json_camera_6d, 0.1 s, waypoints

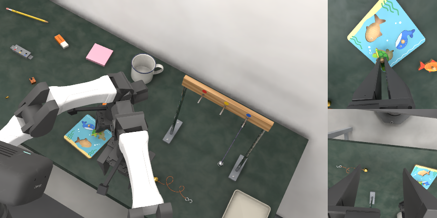R -128 194 1301, -11 51 86, -87 -47 17, 75. L -217 67 1546, -20 52 83, -24 -85 47, 7. Camera 2251, 13 -50 -86
{"right": {"position": [-0.128, 0.194, 1.301], "rotation": [-0.484, 0.725, -0.489, -0.869, -0.466, 0.168], "gripper": 0.075}, "left": {"position": [-0.217, 0.067, 1.546], "rotation": [-0.949, 0.101, -0.298, -0.239, -0.847, 0.474], "gripper": 0.007}}

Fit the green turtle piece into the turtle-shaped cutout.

{"right": {"position": [-0.128, 0.194, 1.301], "rotation": [-0.484, 0.725, -0.489, -0.869, -0.466, 0.168], "gripper": 0.075}, "left": {"position": [-0.217, 0.069, 1.546], "rotation": [-0.974, -0.071, -0.213, -0.051, -0.855, 0.516], "gripper": 0.006}}
